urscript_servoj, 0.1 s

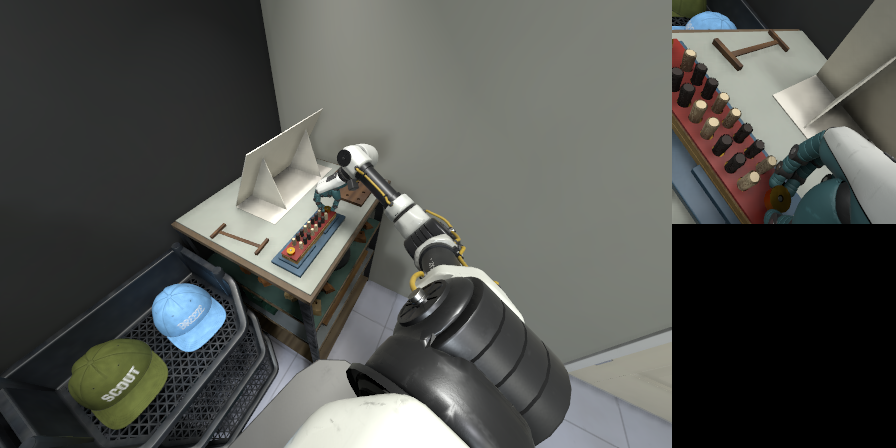R joints 24 52 84 73 -80 -39, 495 -483 69, 0 0 -100, 81 59 0, 17, tips 15 30 124, 24 63 126, 6 63 125, -10 40 65, -21 39 58. Torso joints 378. Base. Head -46 45. Camera 64 -73 603, 48 -50 -72, -72 -70 1
servoj([0.4124, 0.9063, 1.4730, 1.2803, -1.3986, -0.6847])
rq_move(209)
set_thumb([0.015, 0.030, 0.124])
set_index([0.024, 0.063, 0.126])
set_middle([0.006, 0.063, 0.125])
set_ring([-0.010, 0.040, 0.065])
set_little([-0.021, 0.039, 0.058])
set_torso([0.378])
set_base([0.000, 0.000, 0.0000])
set_head([-0.7996, 0.7793])

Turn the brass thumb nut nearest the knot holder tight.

servoj([0.2414, 0.9458, 1.6711, 1.0545, -1.2088, -0.1661])
rq_move(251)
set_thumb([0.018, 0.051, 0.116])
set_index([0.022, 0.052, 0.122])
set_middle([0.006, 0.052, 0.121])
set_ring([-0.010, 0.040, 0.062])
set_little([-0.021, 0.039, 0.056])
